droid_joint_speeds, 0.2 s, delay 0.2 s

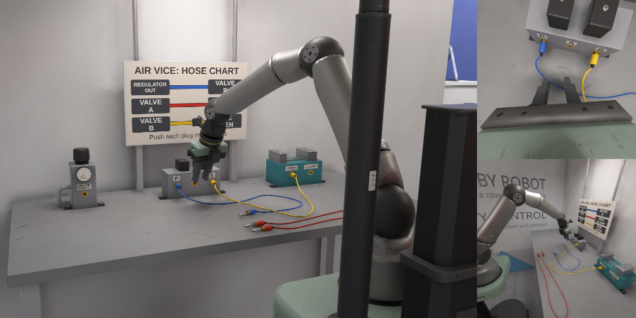R joints 2 33 25 91 -21 38 13, 655 171 88, 36 11 -93, 31 -95 1, 29. Torso joints 444. Base. Camera -667 639 438, 89 -40 -20, -41 -91 2

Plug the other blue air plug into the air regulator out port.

[0.96, 0.07, 0.77, 0.26, 0.33, 0.21, -1.69, 0.74, 0.000, 0.000, 0.000, 0.00]
